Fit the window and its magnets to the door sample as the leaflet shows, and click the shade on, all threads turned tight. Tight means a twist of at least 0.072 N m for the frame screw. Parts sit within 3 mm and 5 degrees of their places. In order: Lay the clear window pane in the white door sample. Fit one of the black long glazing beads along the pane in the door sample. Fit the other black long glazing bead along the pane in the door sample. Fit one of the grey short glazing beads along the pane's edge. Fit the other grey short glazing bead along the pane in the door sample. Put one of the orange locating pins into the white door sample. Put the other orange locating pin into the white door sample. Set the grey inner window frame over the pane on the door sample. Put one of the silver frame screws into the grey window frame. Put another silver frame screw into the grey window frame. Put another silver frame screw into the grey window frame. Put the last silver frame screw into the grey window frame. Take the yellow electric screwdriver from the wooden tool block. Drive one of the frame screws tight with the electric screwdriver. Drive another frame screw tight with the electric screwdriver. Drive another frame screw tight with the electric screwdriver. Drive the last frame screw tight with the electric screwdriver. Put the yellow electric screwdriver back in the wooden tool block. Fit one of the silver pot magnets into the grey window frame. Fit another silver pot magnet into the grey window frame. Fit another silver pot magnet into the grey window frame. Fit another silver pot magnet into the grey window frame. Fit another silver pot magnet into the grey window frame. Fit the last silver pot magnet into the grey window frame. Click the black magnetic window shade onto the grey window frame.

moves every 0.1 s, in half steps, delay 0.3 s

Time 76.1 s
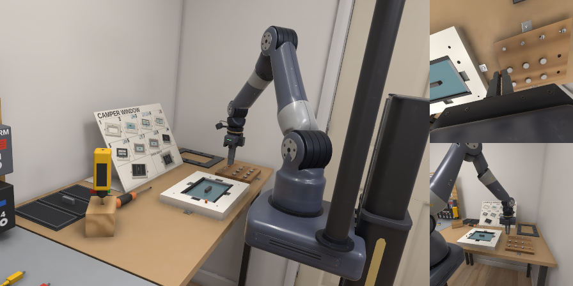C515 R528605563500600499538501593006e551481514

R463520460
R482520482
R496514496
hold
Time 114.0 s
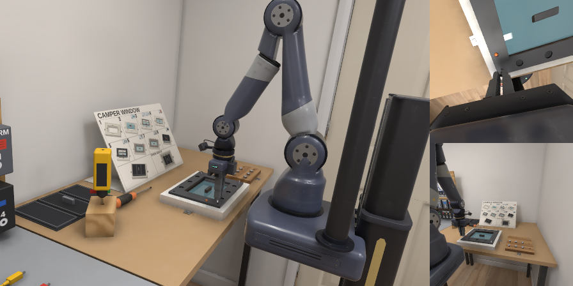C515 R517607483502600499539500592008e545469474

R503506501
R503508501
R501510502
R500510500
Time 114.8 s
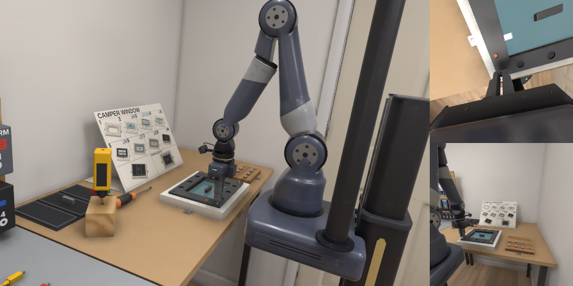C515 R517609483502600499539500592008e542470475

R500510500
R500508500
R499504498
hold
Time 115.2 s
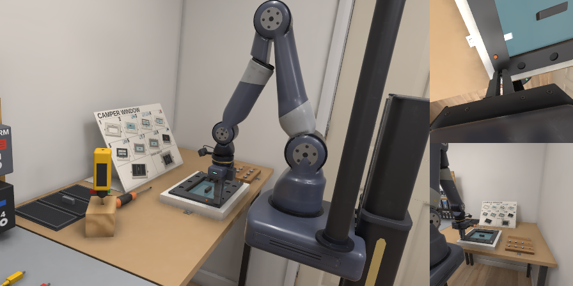C515 R517612483502600499539500592008e539472476

hold
R500500500500500500500
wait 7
R500500500500500500512
hold
hold
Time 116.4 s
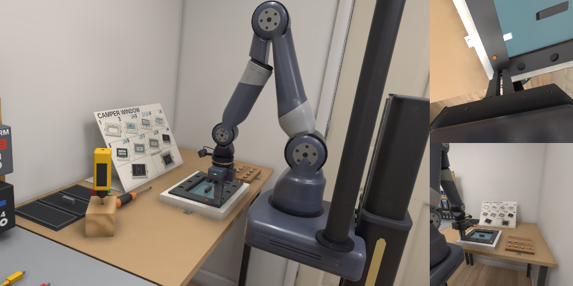C515 R517612483502600500539500592008e538472476

hold
R503498501
R502488499
R500480500
R501480506
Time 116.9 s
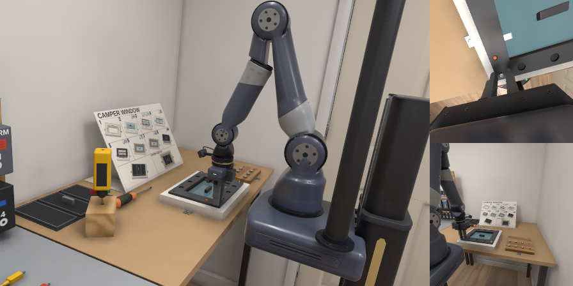C515 R517612483502600500539500592020e538472476

R503486519
R505492542
R510496566
R514498587
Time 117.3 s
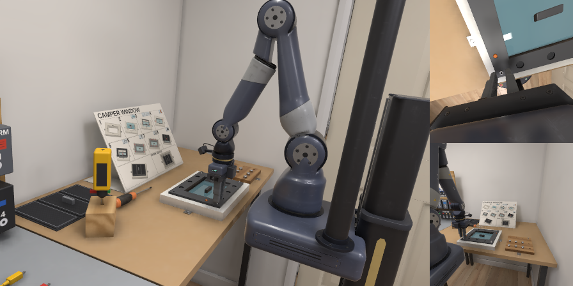C515 R517609483502600500539500592020e542470475

R515498598
R515500604
R515500604
R515500604
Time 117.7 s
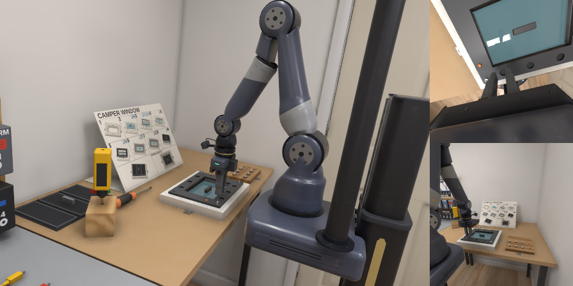C515 R519608497502600499539500592020e545470482

R515500604
R516500606
R516498606
R515498604
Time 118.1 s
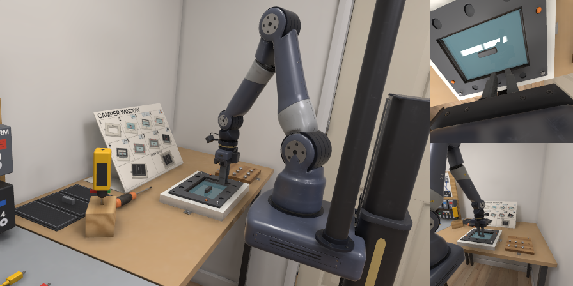C515 R522608519501600498539501592020e547473493

R515500602
R515500602
R515500604
R516500599
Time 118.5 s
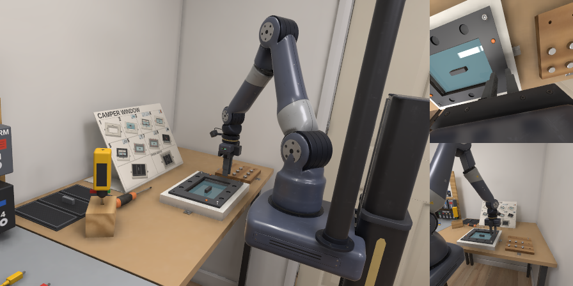C515 R526608542501600498539501592020e549477505

R515500602
R515500602
R516500601
R516500599501498502500
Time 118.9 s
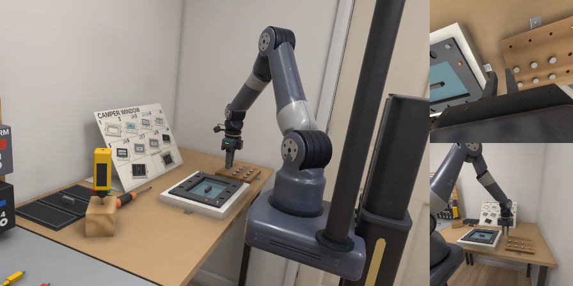C515 R529608564501600498539501592020e550483516

R514500600
R513504594
R512510579
R508514552
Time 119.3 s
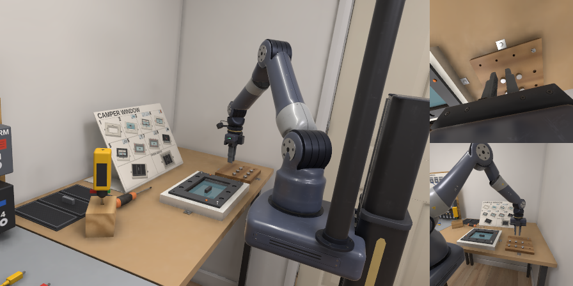C515 R532608586501600498538501592020e552492528

R504516527
R502510508
hold
hold
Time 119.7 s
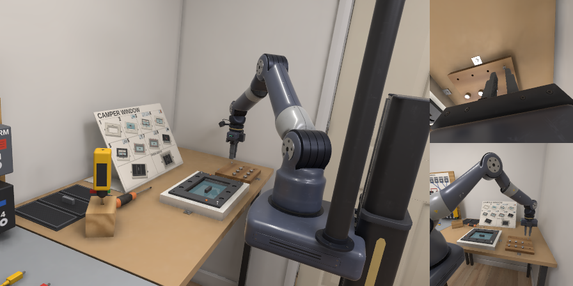C515 R535610604500600498538502593020e553503537

hold
hold
R499508498500502500500
R499518498
R499522498
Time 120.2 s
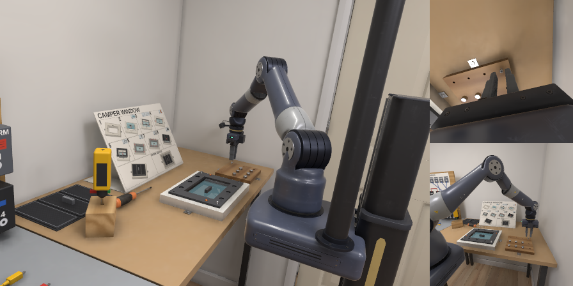C515 R535612605500600499538501593020e553505538

R502518499502500499500
R502510499
hold
R499500498
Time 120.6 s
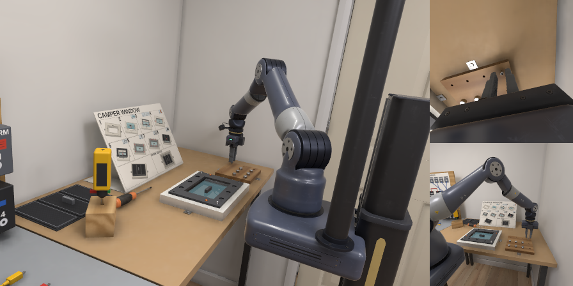C515 R535615605500600499539501592020e553506539

R499498498500500500480
R501498497
R502498499
hold
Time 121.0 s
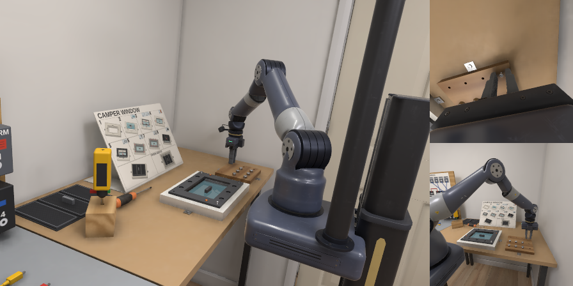C515 R535617605501600499539500592020e552507540

hold
hold
R501486497
R501472497
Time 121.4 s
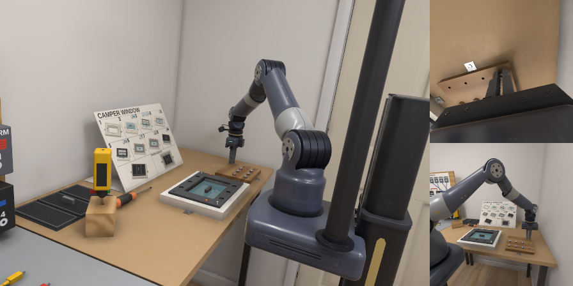C515 R535617605501600499539501592008e552507540

R499454498
R497446495
R489450477
R479466452
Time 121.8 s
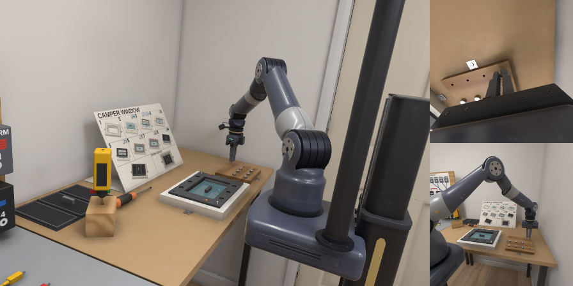C515 R535613605501600499539501592008e553505539

R465478428
R458488414
R454496407
R454498407
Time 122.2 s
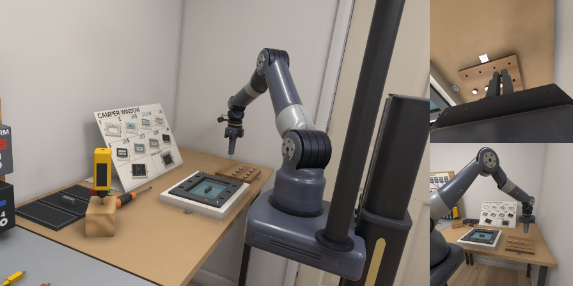C515 R532604598501600499539500592008e552498533

R452498408
R453498409
R454498407
R454500407
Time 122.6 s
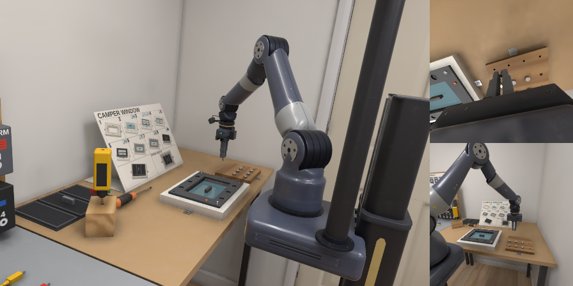C515 R521603578501600500539500592008e548489522

R454500407
R454498407
R454498407
R452500408
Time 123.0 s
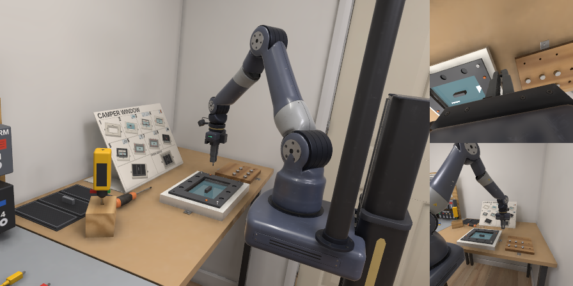C515 R511603558501600500539500592008e543483511

R453500409
R454500407
R454498407
R453498409
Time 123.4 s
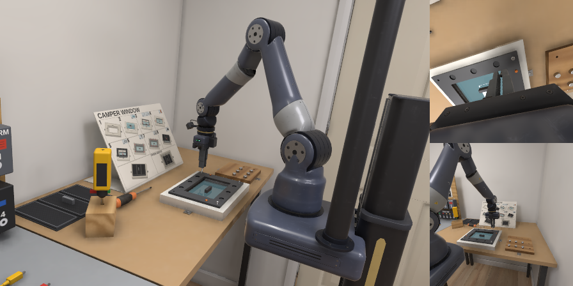C515 R499603535502600500539500592008e537479499

R452500408
R453502409
R459506417
R465512428
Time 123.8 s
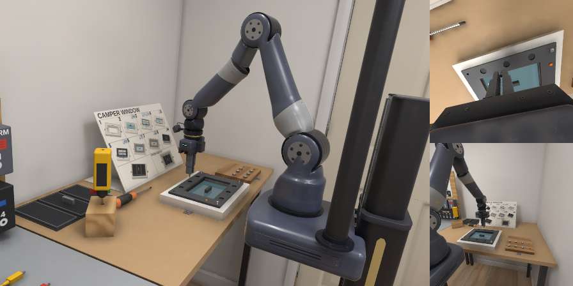C515 R489603517502600500539499592008e534477491

R477516453
R488516475
R496510493
hold
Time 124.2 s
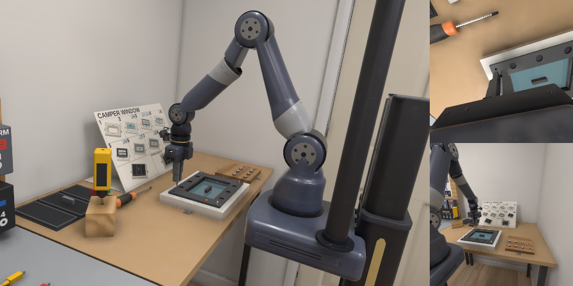C515 R481605500502600500539499592008e528478483

hold
hold
hold
hold
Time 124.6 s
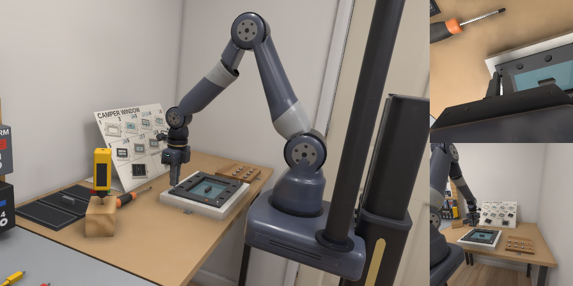C515 R480607499502600499539500592008e526480482

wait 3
R501500502
R500504500501500502500
R502508499
R502508499
R503508501
R501508502
R503510501
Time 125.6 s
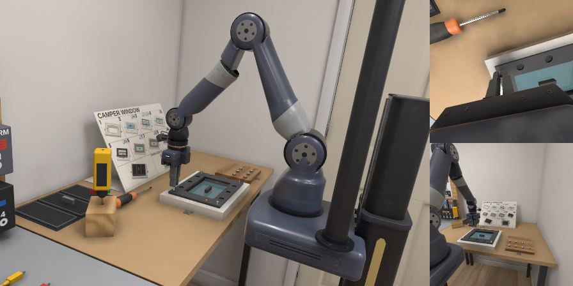C515 R480608499501600500539500592008e525480482

R502510499
R502510499
R501510502
R501510502
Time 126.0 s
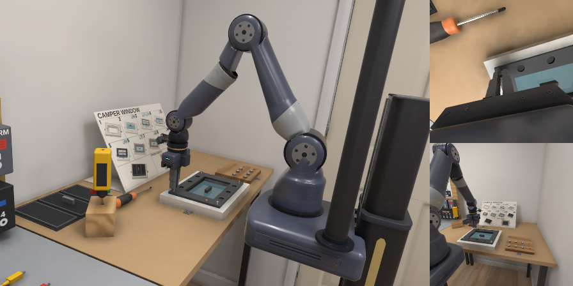C515 R480610499501600500539500592008e524481483

hold
R502502499
hold
hold
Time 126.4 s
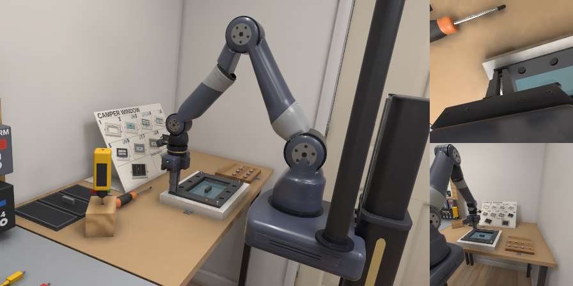C515 R480612499501600500539500592008e522482483

R500500500
hold
hold
hold
hold
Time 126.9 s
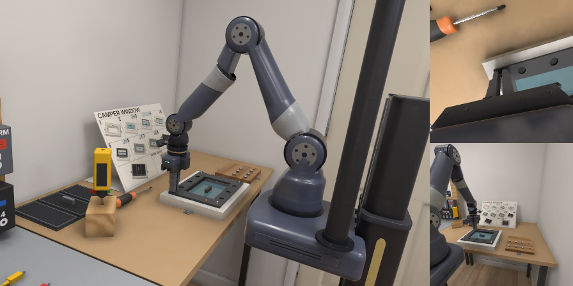C515 R480612499501600500539500592008e522482483

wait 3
R500500500500500500512
hold
hold
R503498501
R503496501
R502488499
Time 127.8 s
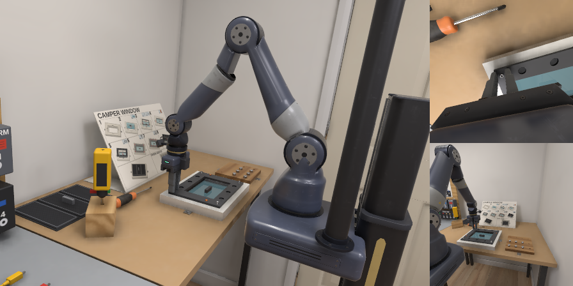C515 R479612499501600500539500592020e522482483

R502480499500500500540
R498472496500496500540
R496466491500494500538
R485454478500490500500
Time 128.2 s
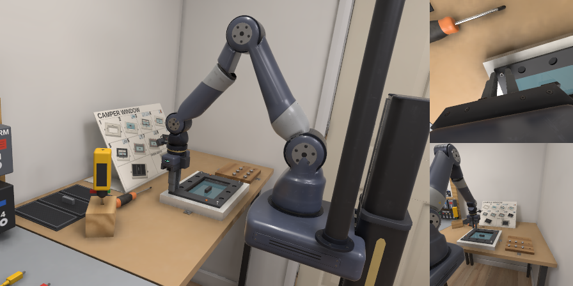C515 R479611499501600500539500592020e523482483

R474442466500486500500
R465432457500482500500
R463426451500480500500
R462424450500480500500
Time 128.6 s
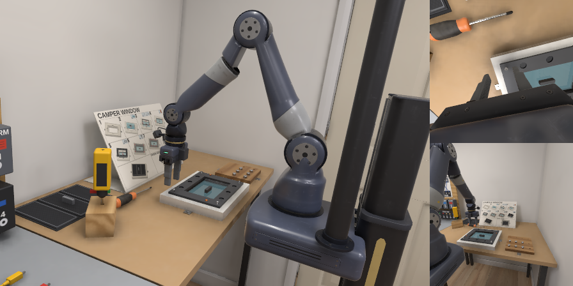C515 R477602495501600500533500594056e527478480

R460424451498480501500
R460422451498480501500
R462424450500482500500
R459428449500480500500
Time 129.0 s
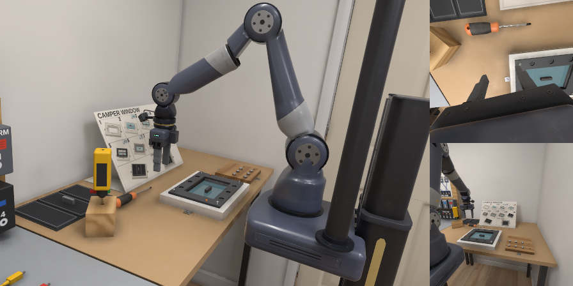C515 R467584483501600500517500599062e533474472

R456430446498480501500
R453440441498480501500
R448450434500478500500
R443468430500478500500
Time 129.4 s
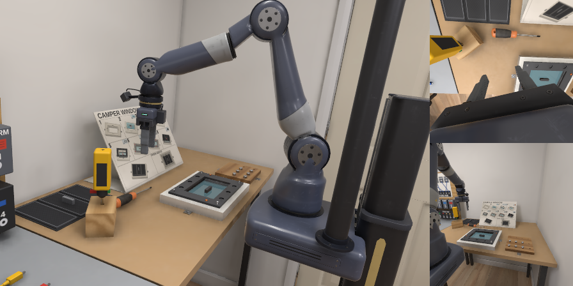C515 R459570474501600501503499600062e534473468

R442484428500480500500
R446496431498482501500
R452502439498484501500
R467508460498488501500
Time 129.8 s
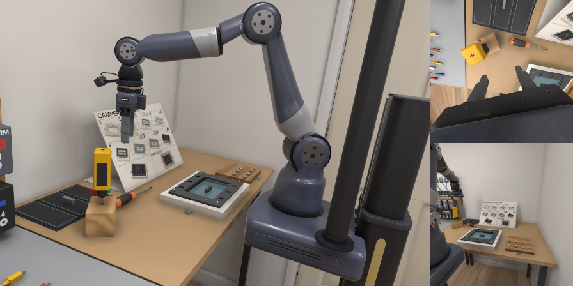C515 R447560459501600501487499599062e529476463

R482510478
R494504492500498500500
R501500497
hold
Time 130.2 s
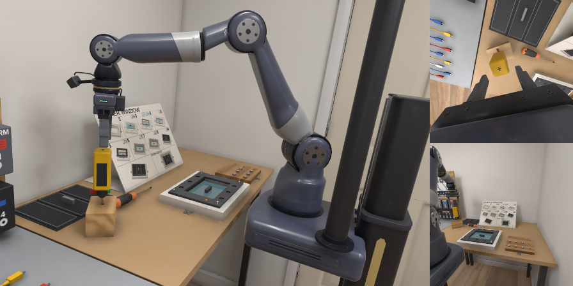C515 R437562447501600500477500597062e518483458

hold
hold
hold
R504498503
R504498504
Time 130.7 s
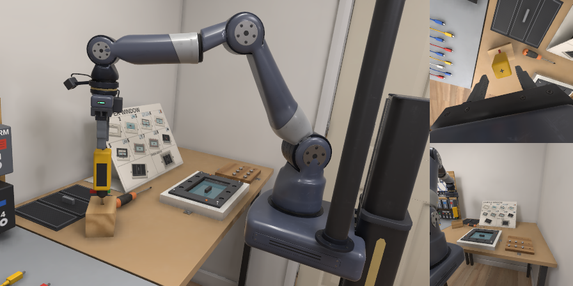C515 R437562446501600500476500597062e518484457

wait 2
R501498502
hold
R501504502
R501518502498498501500
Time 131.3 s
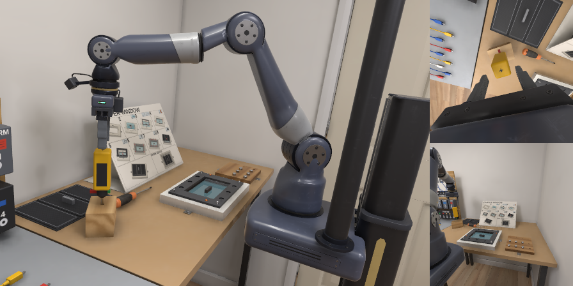C515 R437562447501600500476500597062e518483458

R501536502
R501552502
R503564501
R503570501
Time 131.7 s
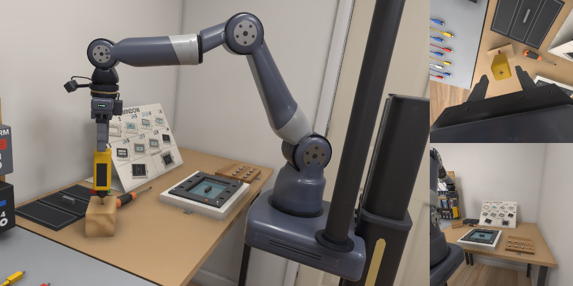C515 R436565447501600500476501597062e517484458

R503558501500500500500
R503544501
R503526501
hold
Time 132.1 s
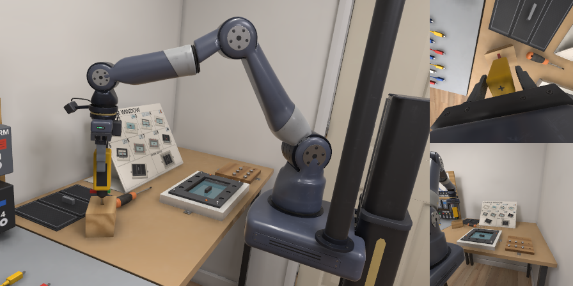C515 R436581447501600500476501597062e513488457

hold
R503496501500500500460
R503498501500500500460
R503498501500500500460
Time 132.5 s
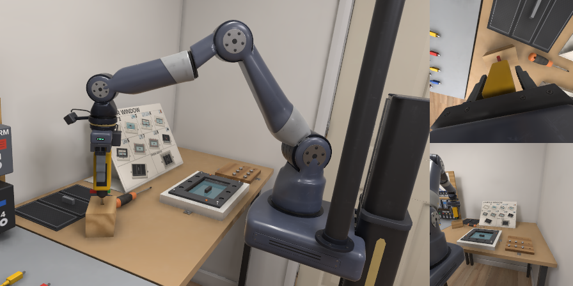C515 R436584447501600500476501597062e512489457

R504498503500500500460
R504498503500500500490
R504498503500500500490
R503498501500500500490
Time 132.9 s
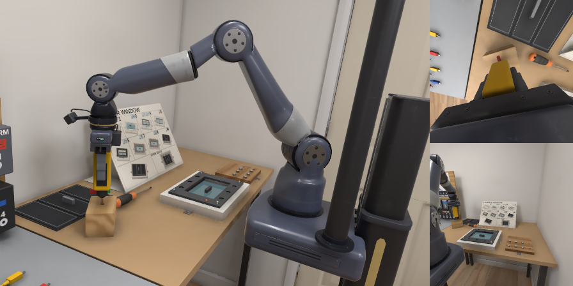C515 R436584447501600500476500597042e512489457

hold
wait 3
R504486503
R504470503
R503444501
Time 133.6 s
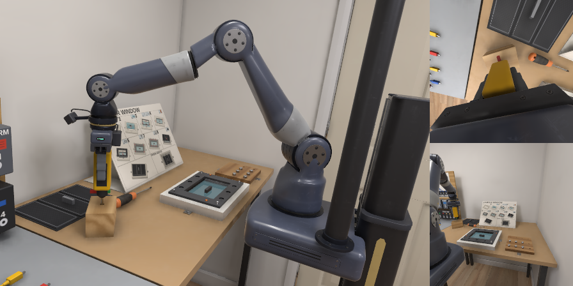C515 R436584447501600500476500597042e512489457

R503426501
R503426501
R504440503500502500500
R512458507500506500500
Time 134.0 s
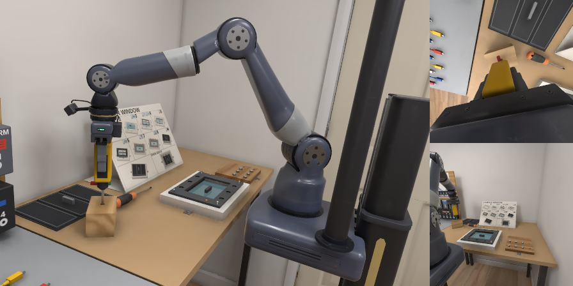C515 R437576447501600500476501597042e514487457

R529478513500508500500
R552486524500512500500
R572490534500516500500
R587492542500518500500
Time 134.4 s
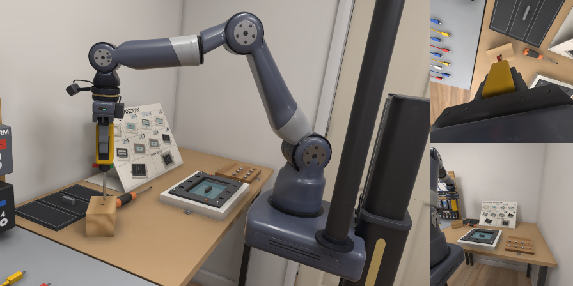C515 R438566448501600500478500598042e518484458

R595496543500518500500
R597496544500518500500
R595496544500518500500
R594496545500520500500
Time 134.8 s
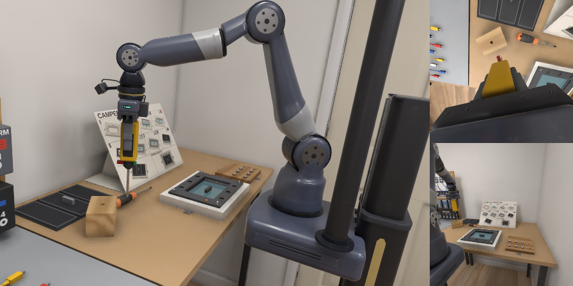C515 R454564455501600500490500600042e530475461

R595496543500520500500
R595496543500518500500
R595498543502518499500
R593498543502518499500
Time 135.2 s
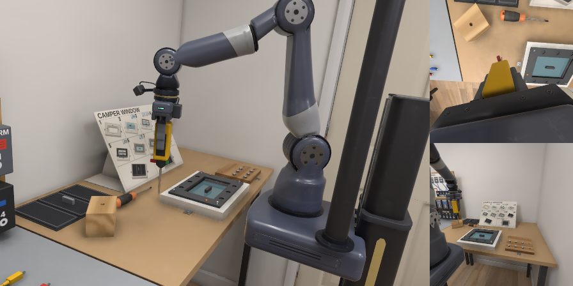C515 R475564464500600499505501600042e548468465

R593498543500520500500
R594500545500520500500
R591506544502520499500
R581518538501520497500
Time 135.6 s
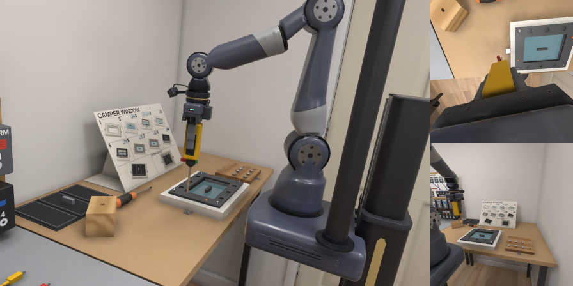C515 R495564473500600500519500598042e567464466

R563530529499518498500
R536530518500512500500
R513522509502506499500
R502512504
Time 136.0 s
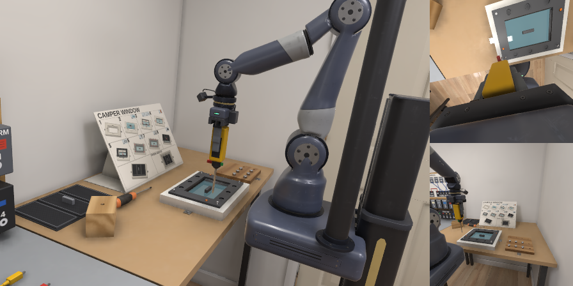C515 R514568482500600499534501594042e583464463

hold
hold
hold
hold
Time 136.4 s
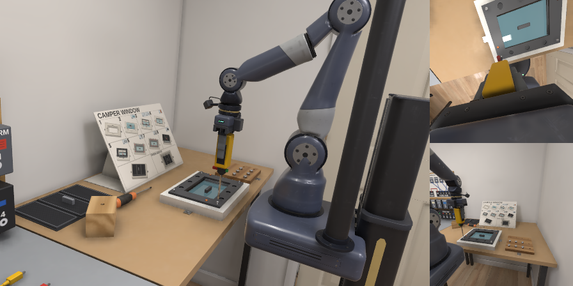C515 R517572483500600500538500593042e583464462

hold
R497498499
R497500499
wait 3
R503502501500502500500
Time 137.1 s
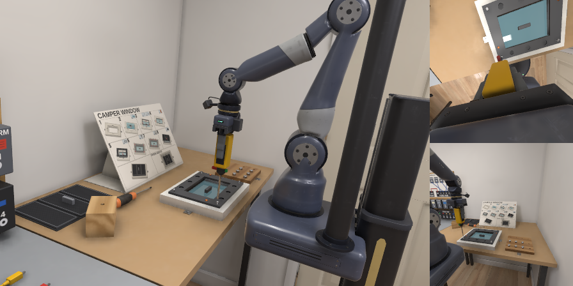C515 R517572483500600500538500593042e582464463

R502506499
R500508500
R500508500
R501508502
R501508502
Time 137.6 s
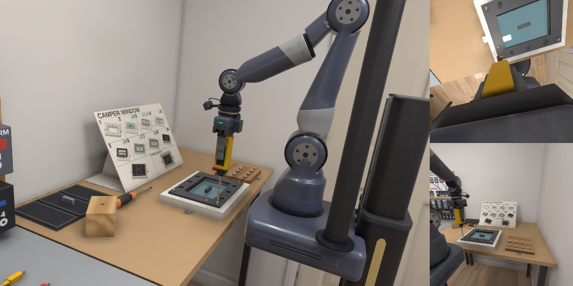C515 R517574483500600500539500592042e581464463

R500506500
R500508500
R501510502
hold
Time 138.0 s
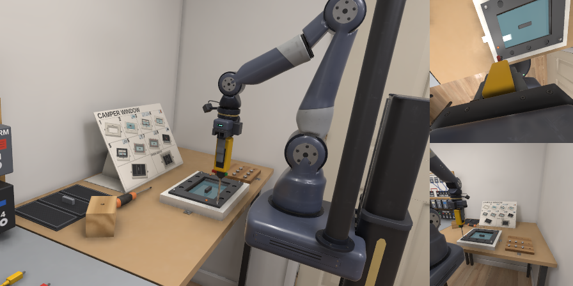C515 R517575483501600500539500592042e580464463

hold
R500512500
hold
hold
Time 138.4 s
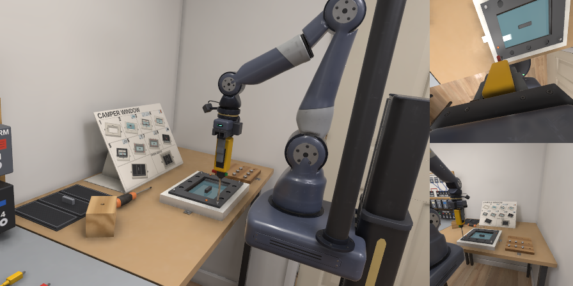C515 R517575483501600500539500592042e580464463

hold
hold
hold
R501512502
